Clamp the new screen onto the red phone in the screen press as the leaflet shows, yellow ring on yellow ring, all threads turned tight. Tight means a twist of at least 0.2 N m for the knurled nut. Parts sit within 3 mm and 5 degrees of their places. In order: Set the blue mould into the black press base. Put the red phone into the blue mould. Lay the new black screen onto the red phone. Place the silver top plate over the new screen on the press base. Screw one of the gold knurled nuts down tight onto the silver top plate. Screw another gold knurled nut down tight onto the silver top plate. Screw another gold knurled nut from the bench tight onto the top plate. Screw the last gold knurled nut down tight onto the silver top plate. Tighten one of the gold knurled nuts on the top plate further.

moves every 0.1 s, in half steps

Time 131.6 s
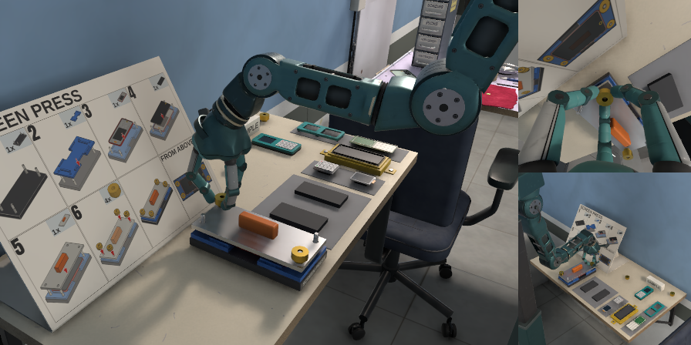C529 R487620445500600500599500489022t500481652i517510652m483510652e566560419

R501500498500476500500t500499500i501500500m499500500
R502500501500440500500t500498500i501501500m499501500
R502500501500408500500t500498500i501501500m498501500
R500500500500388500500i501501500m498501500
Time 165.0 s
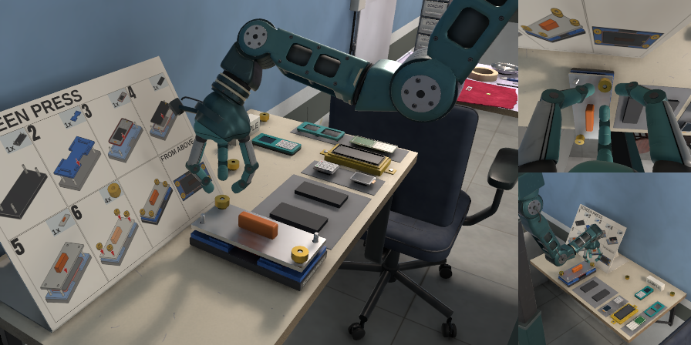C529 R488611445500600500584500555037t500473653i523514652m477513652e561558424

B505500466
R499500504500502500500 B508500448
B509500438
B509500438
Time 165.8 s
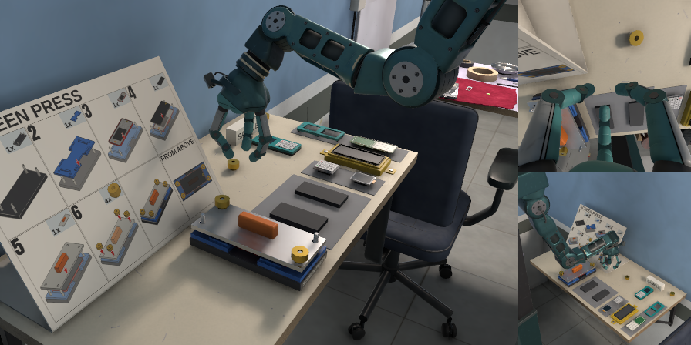C529 R496611475500600500595500532037t500473653i523514652m477513652e562558437

R499500496
hold
hold
hold
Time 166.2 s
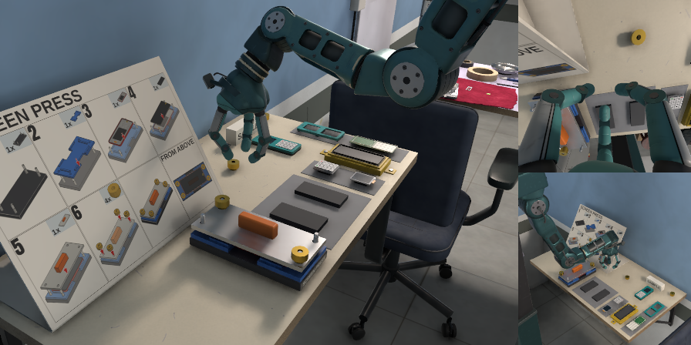C529 R495611474500600500594500533037t500473653i523514652m477513652e562558436

hold
hold
R497500512500472500500
R495500524500442500500
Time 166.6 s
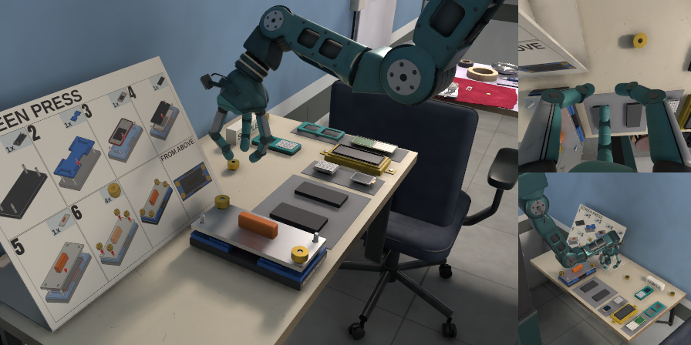C529 R495611475500600500590500545037t500473653i523514652m477513652e561557438

R494500529500414500500
R492500529500398500500
R485498531504390501500
R480498534507390504500
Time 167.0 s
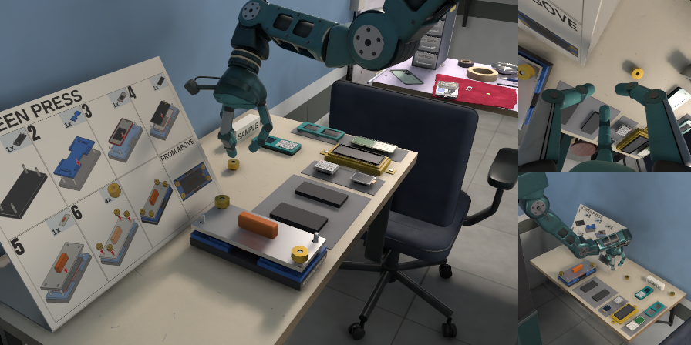C529 R493612481499600502538499592037t500473653i523514652m477513652e550548450

R481498532511390505500
R484498529513390504500
R492500521512388501500
R500500515511388499500
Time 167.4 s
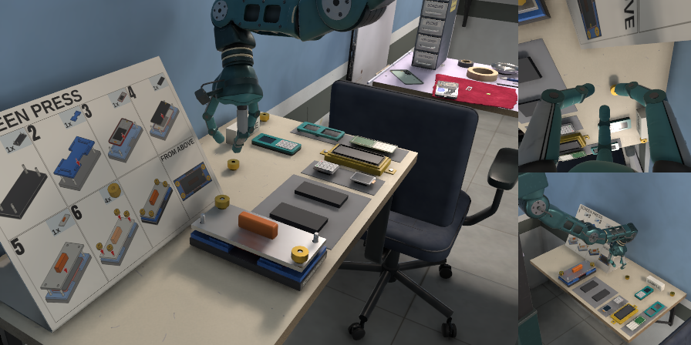C529 R491611487493600507461491592037t500473653i523514652m477513652e537535458

R503500513507388496500
R505500512506390493500
R507498510505390491500
R512502508501390488500
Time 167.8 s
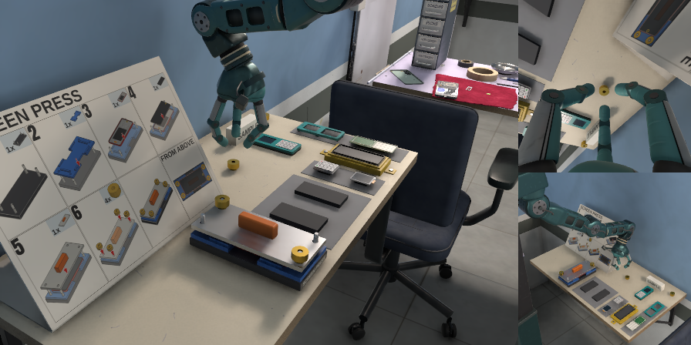C529 R492612490493600505407492537037t500473653i523514652m477513652e530529458

R512502510497388487500
R509502511497388487500
R501504517499390489500
R491504524500390494500
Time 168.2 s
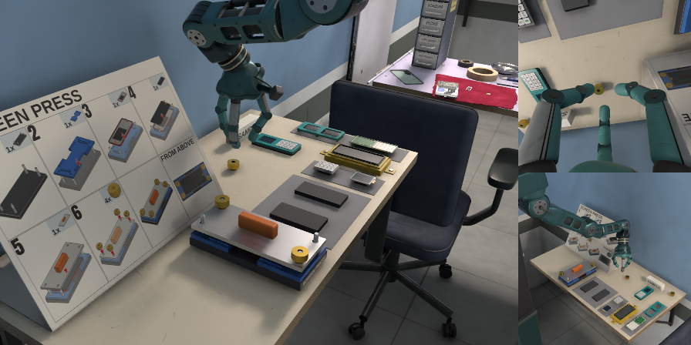C529 R493612492500600500408499460037t500473653i523514652m477513652e529532453

R484506529501390498500
R484508527502388501500
R490512522502390501500
R495514519502394501500
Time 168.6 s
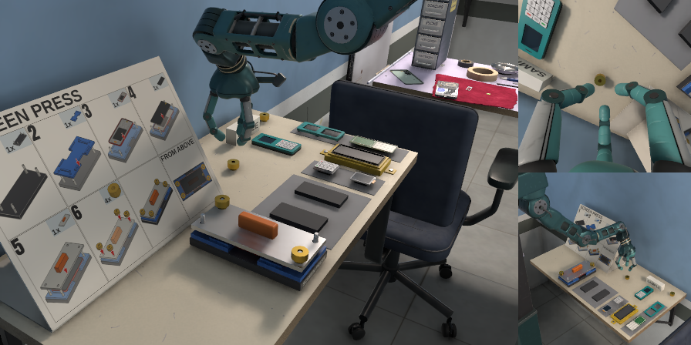C529 R490614497501600499455500411037t500473653i523514652m477513652e536541447

R498514514499408502500
R499516510499424502500
R498518506501448502500
R499518504501468502500
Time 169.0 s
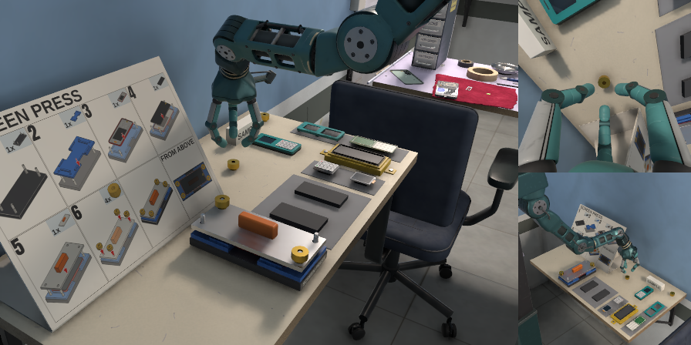C529 R490617500500600500511500401037t500473653i523514652m477513652e544547445

hold
R500504500500496500500
hold
hold
R498524499
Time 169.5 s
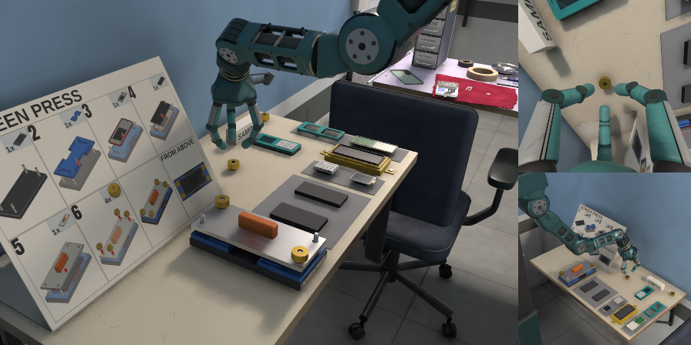C529 R490618500500600500515500401037t500473653i523514652m477513652e545548445

R498548499
R500560500
R500552500499498502500
R500538500
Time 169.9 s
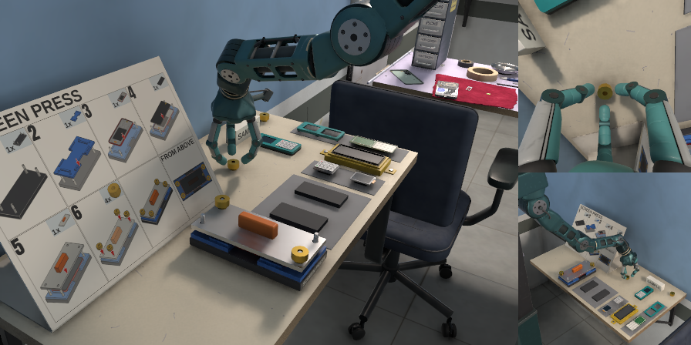C529 R490629500500600500515500401037t500473653i523514652m477513652e542545447

R500522500
R500508500
hold
hold
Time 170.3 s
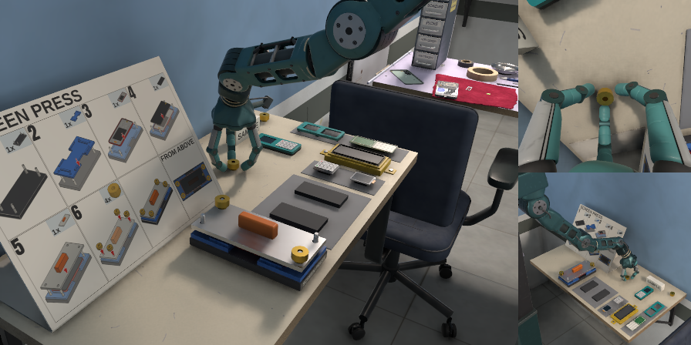C529 R490631500500600500516500401037t500473653i523514652m477513652e541544448

Rt500505500i496498500m504498500
Ri492495500
Rt500505500m504498500
Rt500505500i496498500m504497500
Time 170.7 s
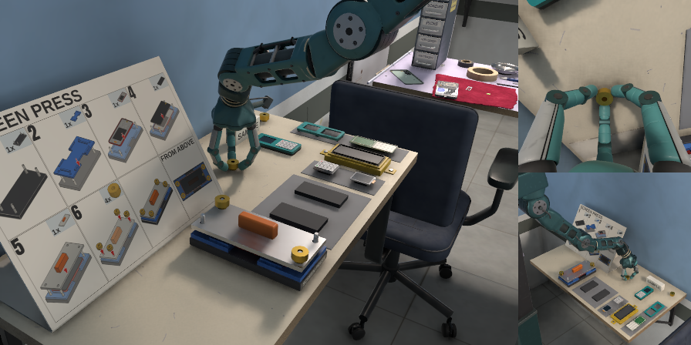C529 R490631500500600500516500401026t500479653i517510652m481511652e541544448

Rt500504500i497498500m504498500
Rt500502499i498499499m502499499
Rt500504498i493496497m506497497
Rt500507496i490494495m509495495
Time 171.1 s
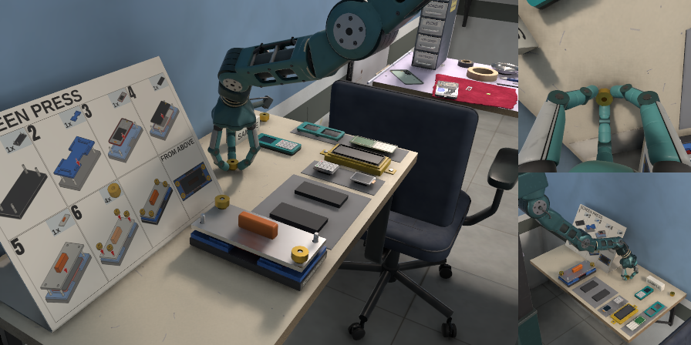C529 R490631500500600500516500401023t500480652i516509652m482510652e541544448

R500486500
R500458500m509495496
R502434492500494500500t500507497
R506418479500480500500i490494495m509495496
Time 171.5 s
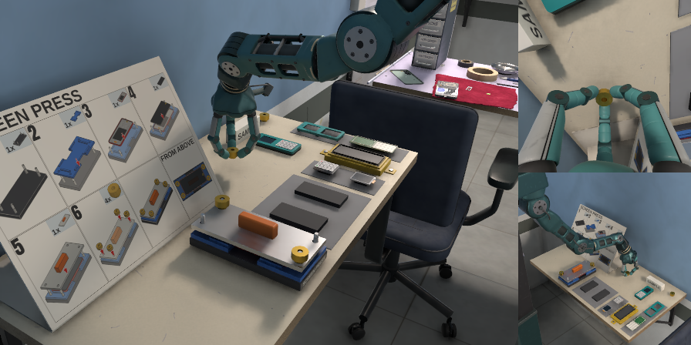C529 R490622499500600500519500402022t500481652i516509652m483510652e545547445

R509416461500468500500t500508497i489494494m510494495
R510436426500460500500t500509496i488493493m512493494
R510462393499454498500
R507484371499448498500
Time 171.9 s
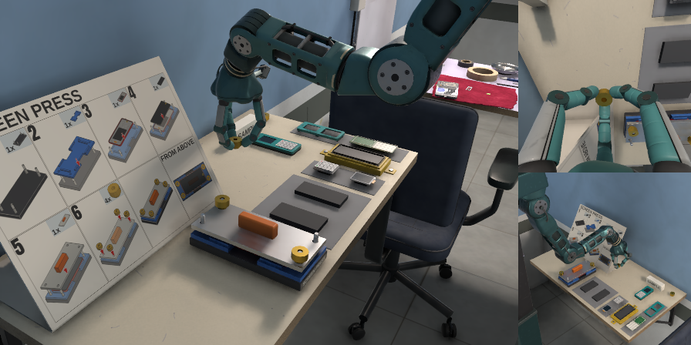C529 R492611486500600500542500409021t500481652i515509651m483510652e555556435

R500494367500444500500
R486502367500440500500
R469502373498440499500
R456502377498440499500
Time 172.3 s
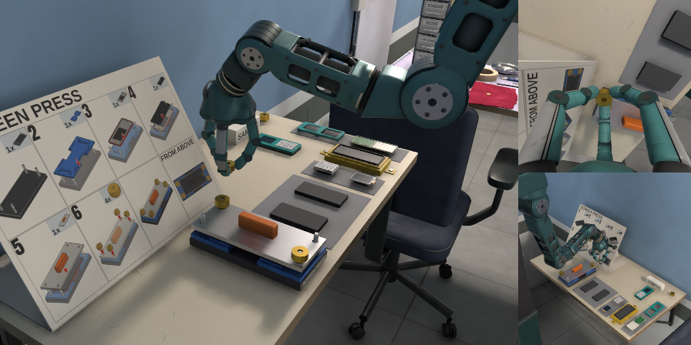C529 R488610455500600501579500438021t500481652i515509651m483510652e564560424

R450500384498444501500
R458500399498456501500
R470502417498470499500
R481504441498482499500
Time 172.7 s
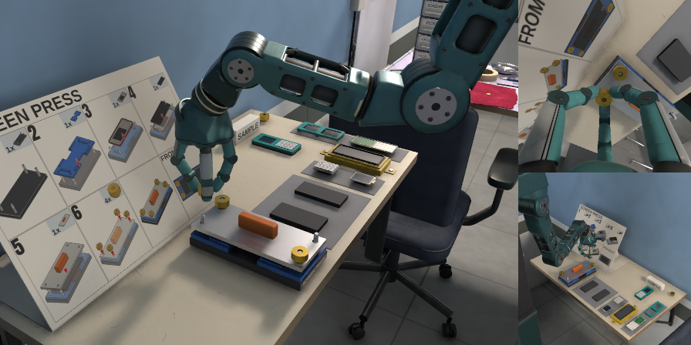C529 R481611437500600500592500462021t500481652i515509651m483510652e562560420

R490504462
R497502482
hold
hold
hold
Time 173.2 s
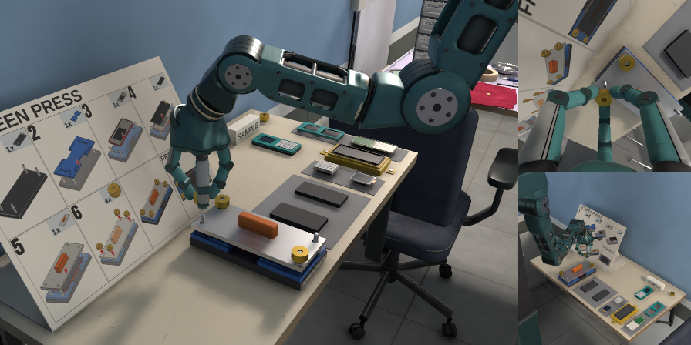C529 R480611432500600500594500465021t500481652i515509651m483510652e561560419

hold
hold
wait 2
R501514502
R501526502
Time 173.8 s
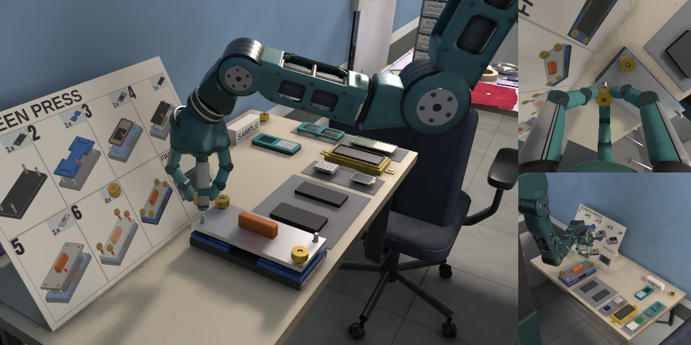C529 R480613433500600500594499465021t500481652i515509651m483510652e561560419

R501528502
R500518500501500502500
R500512500
R502510501
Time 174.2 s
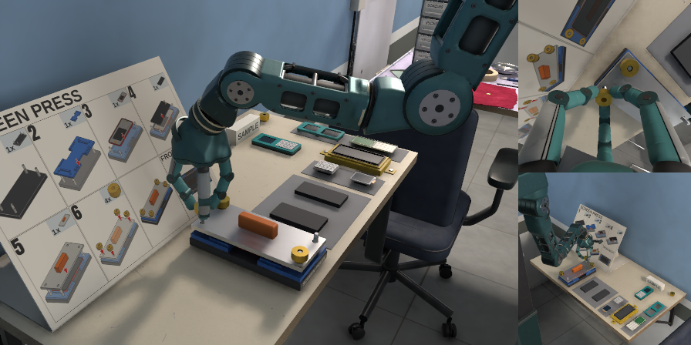C529 R480617433500600500594501465021t500481652i515509651m483510652e562560419

R500510500
R500512500
R500512500
R500510500
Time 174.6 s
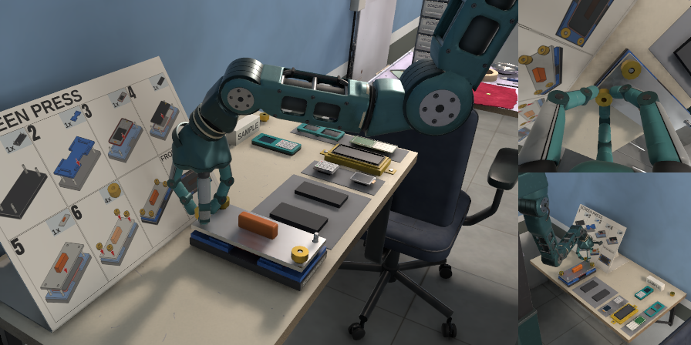C529 R480619433500600500594500465021t500481652i515509651m483510652e562560419

R500506500
hold
hold
R498502499500506500500
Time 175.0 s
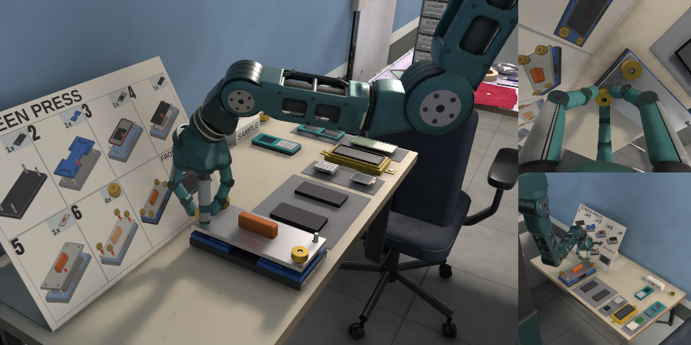C529 R480620433499600500593501464021t500481652i515509651m483510652e562560419

R499502498500518500500i490494495m511494495
R499502498498550499500t500508497
R499502498498582499500i490494495m510494495
R499502498501606498500t500507497
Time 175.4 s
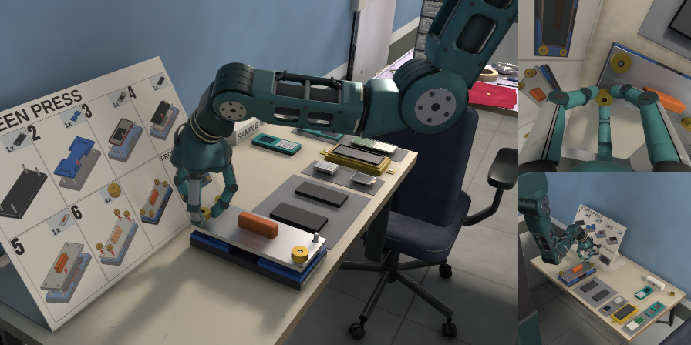C529 R480620433500600499577500437022t500481652i516509651m483510652e560559418

R499502498501620498500
R498502499500626500500
R498502499500626500500i491494496m509495496
R498502499501626498500
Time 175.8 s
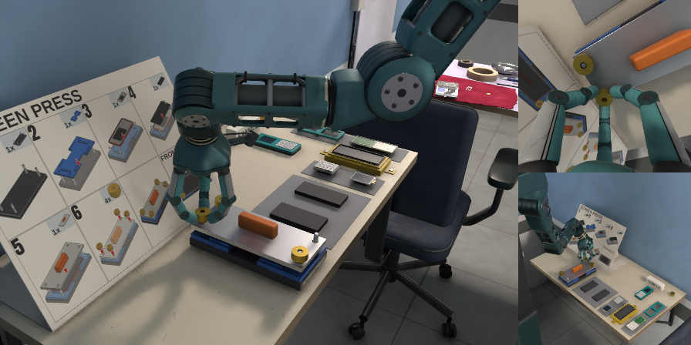C529 R480620432499600500492499400022t500481652i516509652m483510652e546554416

R498502499501628498500
R498502501499628498500
R498502501498628499500
R498502501498626499500
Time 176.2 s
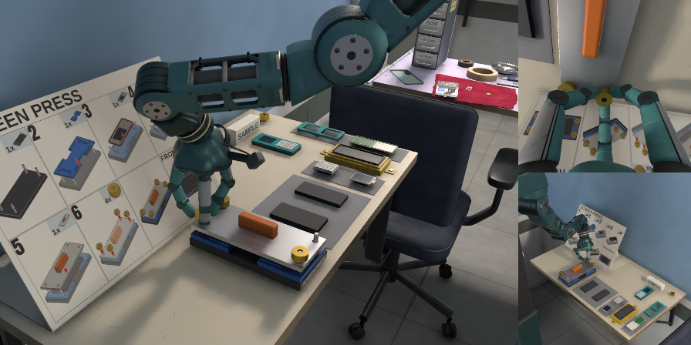C529 R480620432499600500417499444022t500481652i516509652m483510651e530543419

R498500501499626498500
R499500502499626498500
R499500502498628499500
R499502502498628499500
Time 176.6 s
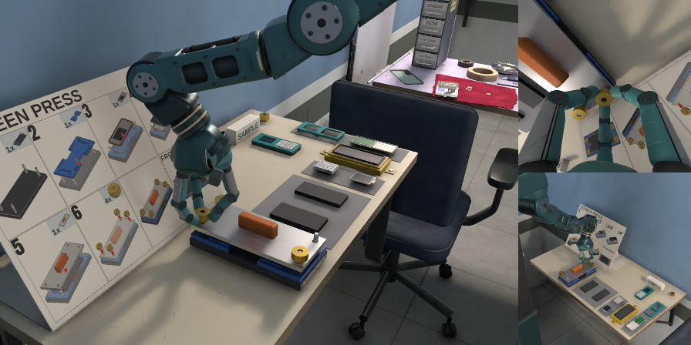C529 R480620432499600501404499530022t500480652i516509652m483510652e522535426

R499502502498628501500
R501502502498628501500
R501502502498628501500
R501502502498626501500
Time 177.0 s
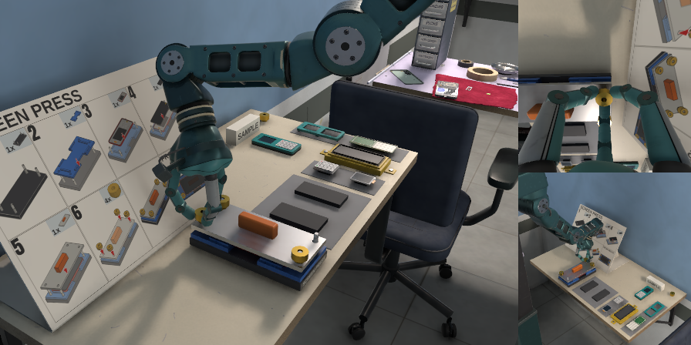C529 R480620432500600501463499593022t500480652i516509652m483510652e533544431

R502502501498626501500
R502500501498628501500i491494495m509496496
R502500501498628501500
R502502501498628501500
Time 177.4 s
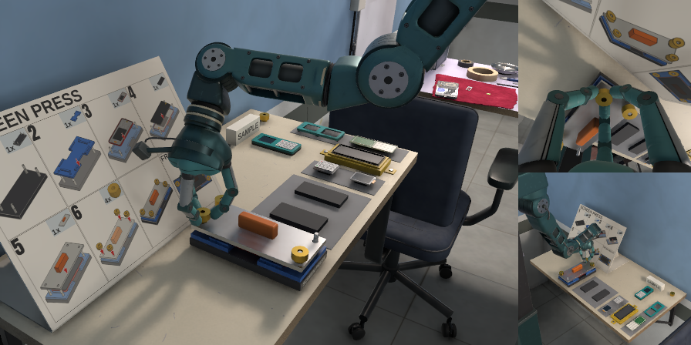C529 R480620433500600500550499587022t500480652i515509652m483510652e549554428

R502502501499626502500
R502500499499622502500
R501500498499614502500
R501500498499596502500i491493495
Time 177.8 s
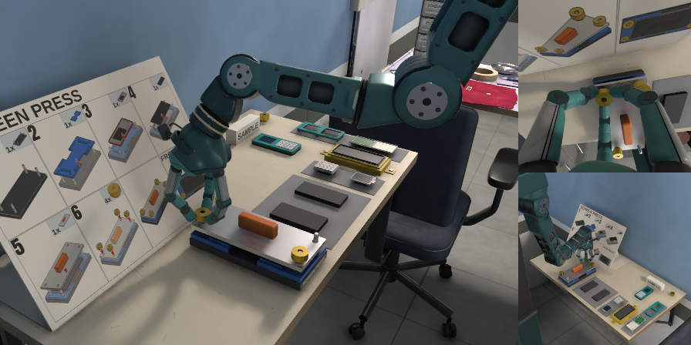C529 R480620433501600499598500522022t500481652i516509652m483510652e560559423

R499500498501556502500i491493495
R499500498501520502500i491493495
Ri491493495
Ri491493495
R498500499500498500500t500505498i494495497m506497497
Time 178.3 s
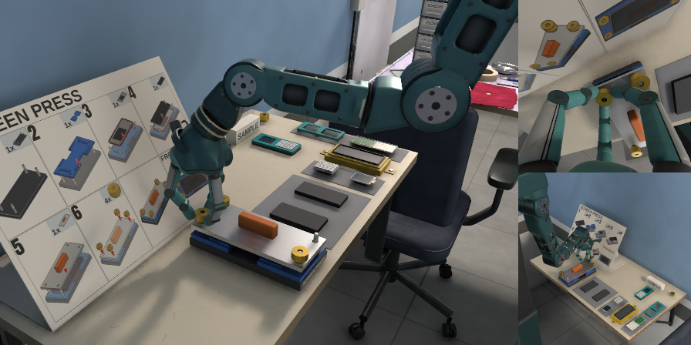C529 R480620433499600500600501506022t500481652i516509652m483510652e562560421

R498500499500492500500t500501499i498499499m501499499
R500500500500476500500t500499500i501500500m499500500
R500500500501442498500t500498500i501501500m499501500
R500500500501408498500t500498500i501501500m498501500
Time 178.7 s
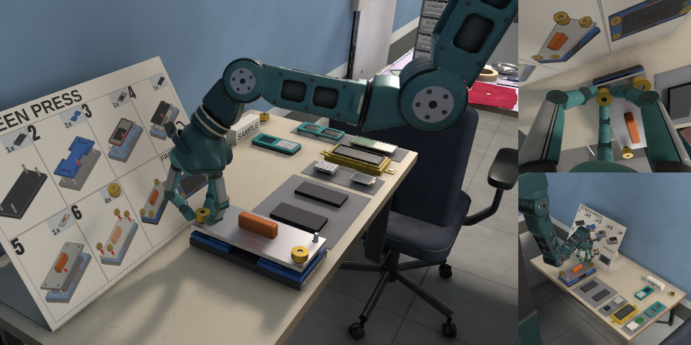C529 R480620432500600500597500525025t500479652i517510652m482510652e561560422

R500500500500386500500t500498500i501501500
R498500501499378502500
R498498501499376502500
R498498501500374500500
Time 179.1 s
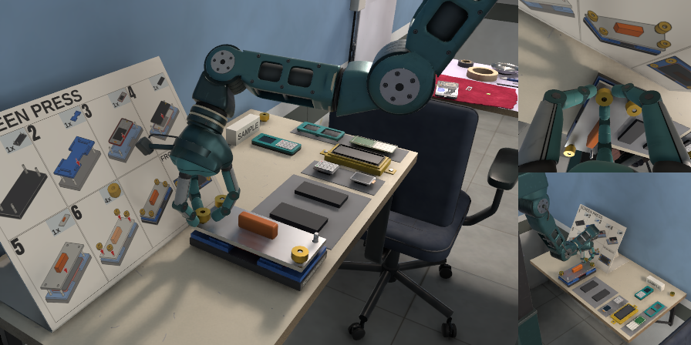C529 R480620432499600501546500589028t500477652i518511652m480511652e551555428

R498500499501374498500i502501500
R498500499501374498500m499500500
R500500500500374500500t500499500
R500498500498374499500
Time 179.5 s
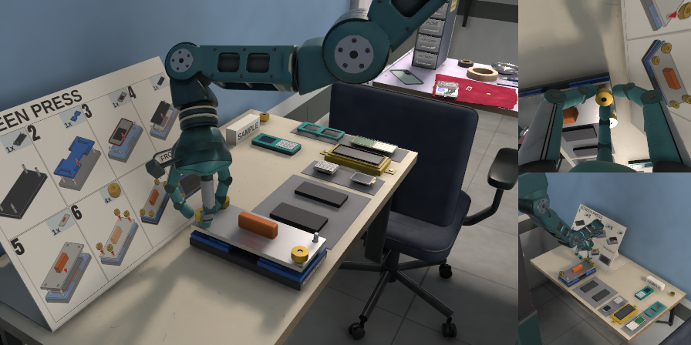C529 R480620433499600501459499591030t500477652i520512652m480512652e534545431

R501498498501374498500
R499498498501374498500
R501500498500374500500i501500500
R501500498500374500500
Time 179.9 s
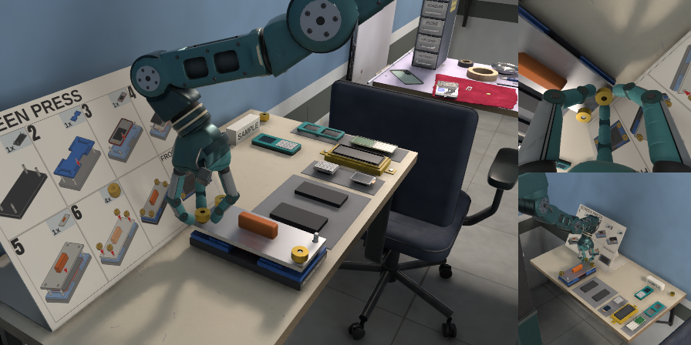C529 R479620433499600500403499526031t500476652i520512652m480512652e522535427

R502500499502374501500
R501500498502374501500
R502500499502374501500
R501500498502374501500
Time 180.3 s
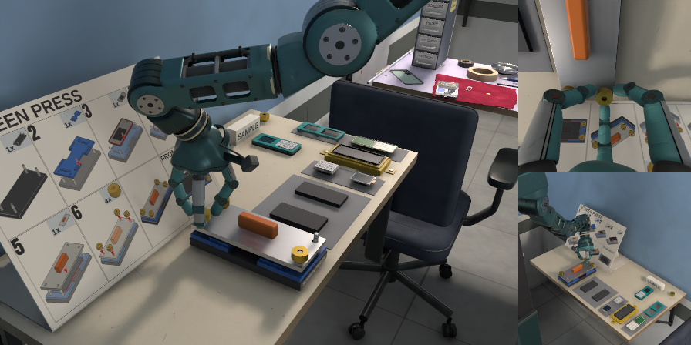C529 R480620432499600499420499440032t500476652i521512652m480512652e529542419

R502500499502376501500
R502500501502376501500
R502502501502374501500
R502502501502374501500
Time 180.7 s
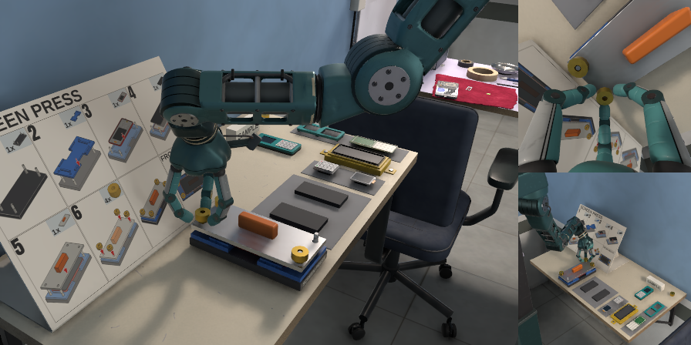C529 R480620432500600499496499400032t500476652i521512652m480512652e544553416

R502500501500374500500
R502500501500376500500
R502500501500382500500
R502500501501390502500
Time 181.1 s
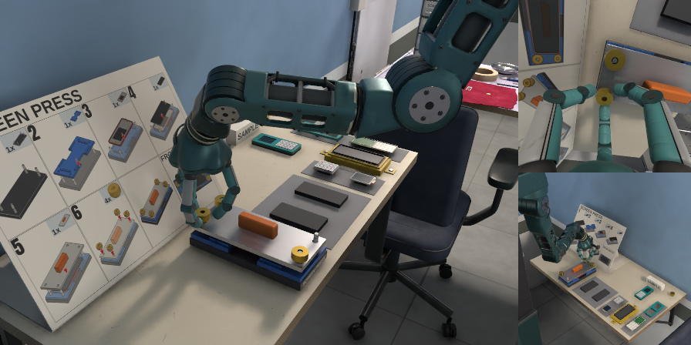C529 R480620432501600500574499433032t500476652i521512652m480512652e558559418

R499500502501418502500
R498500501501458502500
hold
hold
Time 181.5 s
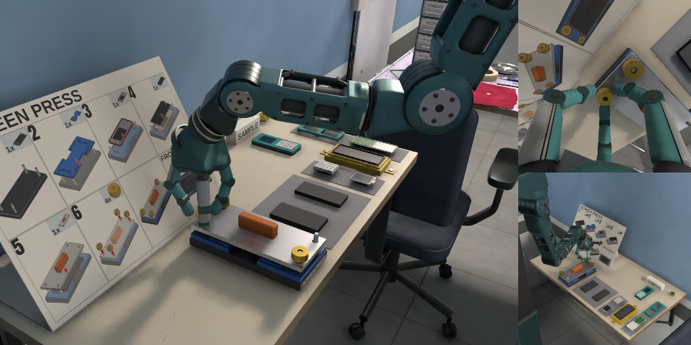C529 R480620432499600501594501465032t500476652i521512652m480512652e562560419

hold
hold
R501500502
R504500501498500499500
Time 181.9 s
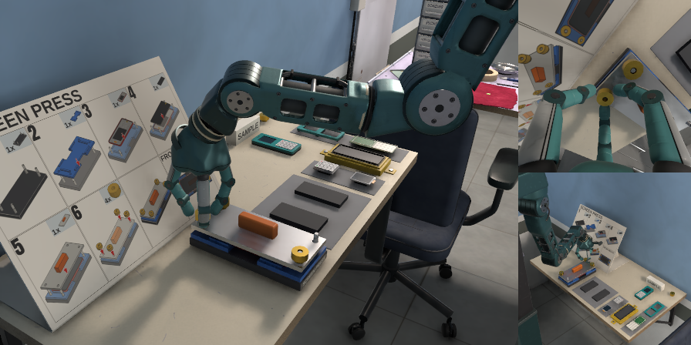C529 R480620432499600500594501465032t500476652i521512652m480512652e562560419

R504500501
hold
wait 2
Rt500504500i496498500m503498500
R500500500500504500500
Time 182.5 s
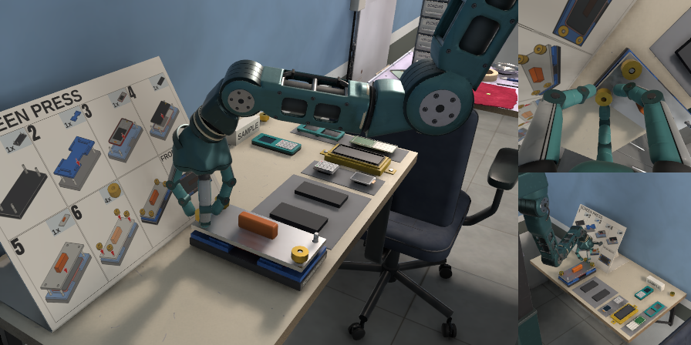C529 R480620433500600500594500465031t500477652i520512652m480512652e562560419

R500500500500512500500t500504500i496498500
R500500500500526500500t500501500i498499499
R500500500501558498500t500504498i495497497m505497497
R500500500501590498500t500503498i497498498m503498498
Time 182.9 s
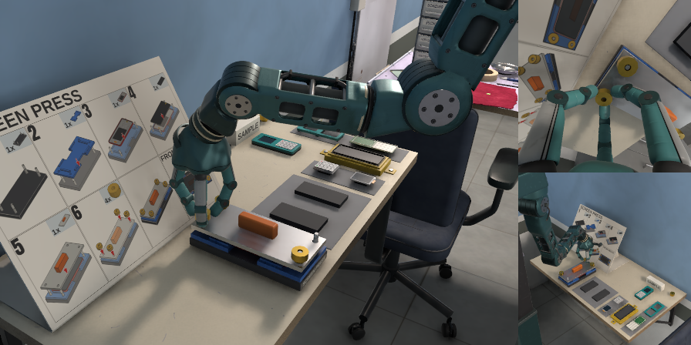C529 R480620433500600499584500446024t500479652i517510652m482510652e561560418

R500500500500610500500t500505498i496498498m505497498
R498500499500620500500m505497498
R498500499500624500500t500506498i495497498m507496498
R498498499500624500500t500507498i494496498m508495497
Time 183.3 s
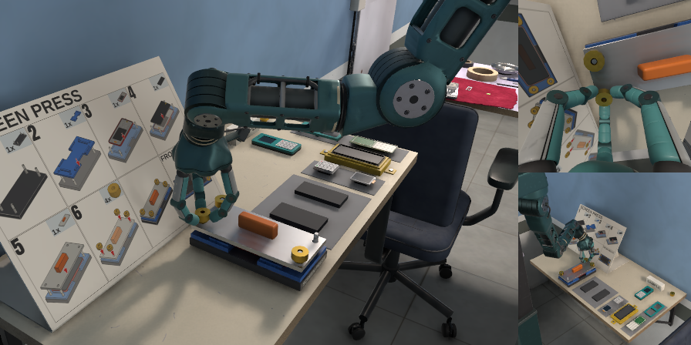C529 R480620432500600499518499402023t500480652i516509651m483510651e549555416

R500498500500624500500t500507497i492495497m509495496
R499500502501626498500t500508497i491495496m510494495
R499500502499626498500
R499498502498624499500
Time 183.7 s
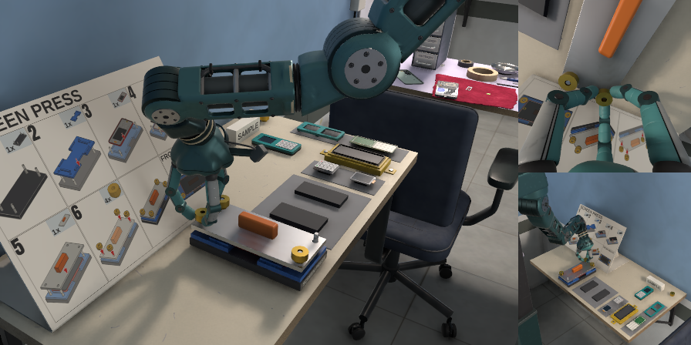C529 R480620432499600500435500424022t500480652i516509651m483510652e533545418

R499498502498624499500
R501498502498626499500
R501498502498626499500
R501500502498626499500
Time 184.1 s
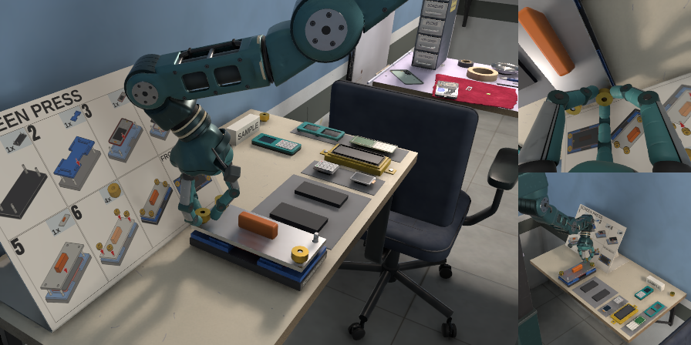C529 R480620432499600501400499501022t500481652i516509652m483510652e523536424

R501500502498626499500
R501498502498626501500
R501500502498626501500
R503500503498626501500
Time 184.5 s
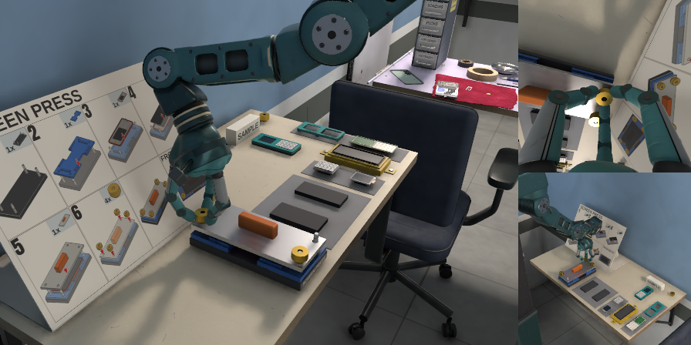C529 R480620432500600501437500578022t500480652i516509652m483510651e529541431

R504498501499628502500
R504498501499626502500
R502500501499626504500
R502500501499628504500
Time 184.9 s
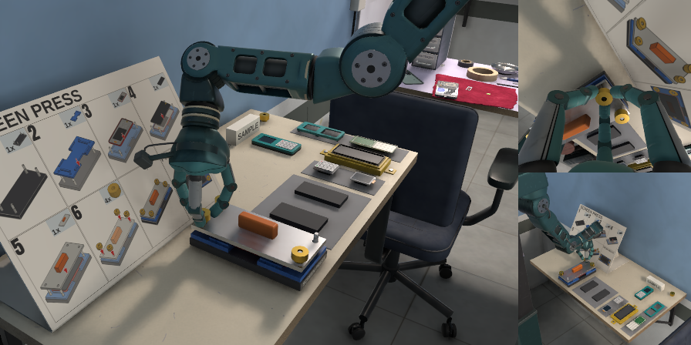C529 R480620433501600501521499598022t500480652i516509652m484509651e545552429

R504498501499628504500
R502498501499626502500
R502498499501620502500m508495496
R502498499501612502500
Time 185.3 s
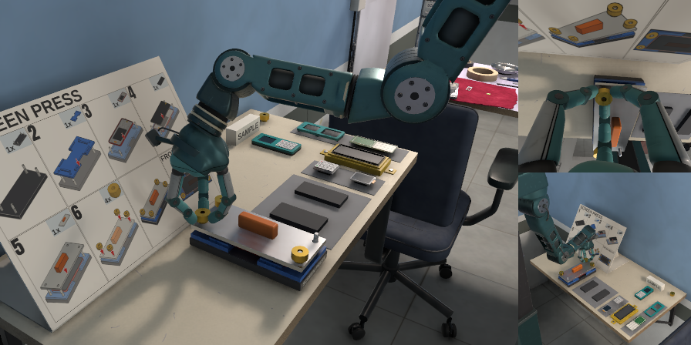C529 R480620433502600500589498546022t500480652i516509651m484509651e558559424

R500498500501592504500
R500498500501552504500
hold
Ri493495496m507496496
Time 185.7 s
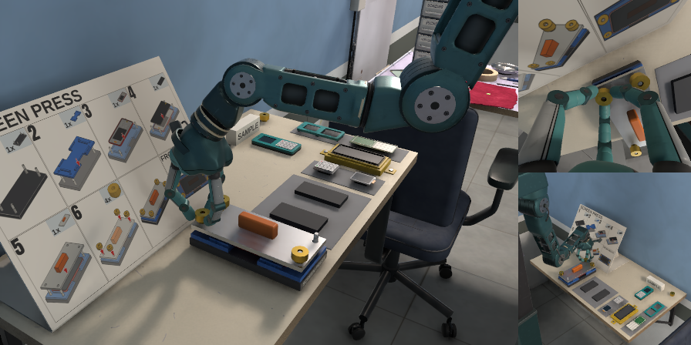C529 R480620433500600500600500506022t500480652i516509651m483510652e562560421

Rt500507497i494495497m506496497
Rt500506498i495496498m505497498
Ri495496498
R500496500i495496497
Rt500506497i495496497
Ri495496497
Ri495496497m506496497
